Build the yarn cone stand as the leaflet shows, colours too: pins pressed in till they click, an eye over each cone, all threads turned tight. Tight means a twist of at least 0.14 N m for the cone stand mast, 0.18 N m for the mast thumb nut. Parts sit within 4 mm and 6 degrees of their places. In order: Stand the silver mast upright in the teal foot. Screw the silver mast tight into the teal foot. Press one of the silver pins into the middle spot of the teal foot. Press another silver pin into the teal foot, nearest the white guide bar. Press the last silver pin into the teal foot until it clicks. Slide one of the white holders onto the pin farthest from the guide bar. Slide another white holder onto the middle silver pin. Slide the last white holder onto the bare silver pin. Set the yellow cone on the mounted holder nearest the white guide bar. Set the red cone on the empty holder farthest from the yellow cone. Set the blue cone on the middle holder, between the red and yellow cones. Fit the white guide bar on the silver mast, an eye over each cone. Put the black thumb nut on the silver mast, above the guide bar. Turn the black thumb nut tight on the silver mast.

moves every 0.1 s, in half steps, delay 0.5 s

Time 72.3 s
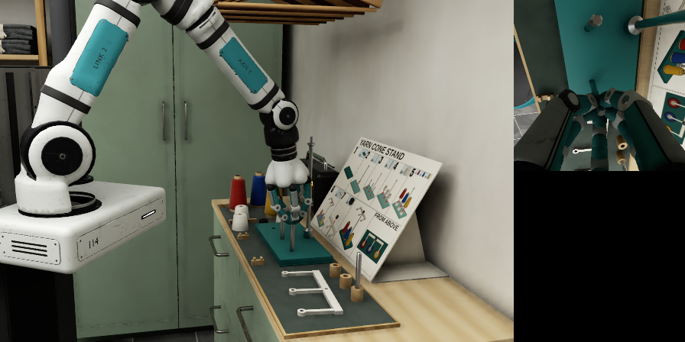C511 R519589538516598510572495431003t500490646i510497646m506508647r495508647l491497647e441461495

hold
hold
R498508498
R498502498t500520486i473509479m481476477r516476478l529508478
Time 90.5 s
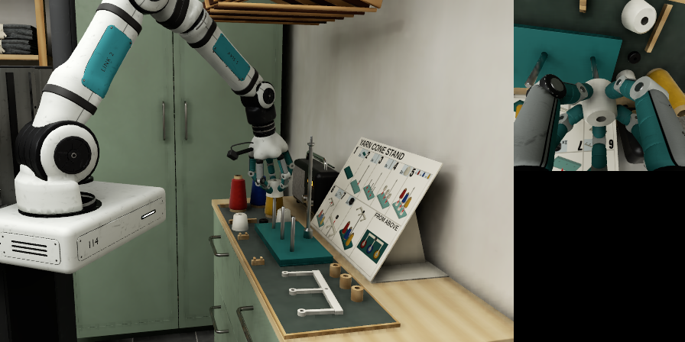C511 R509580583519597518552475581035t500474645i524492646m515520645r485521645l476492645e438464508

R498564498
R498550498
R498532498
R498514498i470513480r518473480
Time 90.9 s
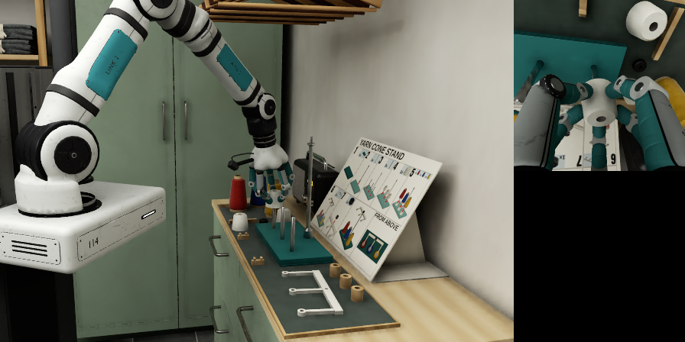C511 R509589583518597517553476581035t500474645i524492646m515520645r485521645l476492645e441467512

hold
hold
R500498498t500518491i476510486m487479486r514479486l523510486
R500496498t500506497i491504496m495492496r505492496l508504496
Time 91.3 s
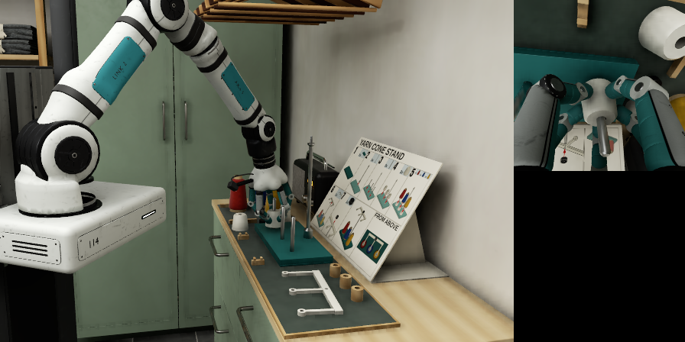C511 R509602583518597517553476581035t500474645i524492646m515520645r485521645l476492645e445472516

Rt500499500i500500501m500500501r500500501l500500501
R498496498i501500500m500501500r500501500l499500500
R498494498
Rt500499500i500500499m500500499r500500499l500500499
Rt500497500i502499499m501501499r499501499l498499499
Rt500492500i507498500m505506500r495506500l492498500
Rt500491500i510497500m507509500r494509500l489497500
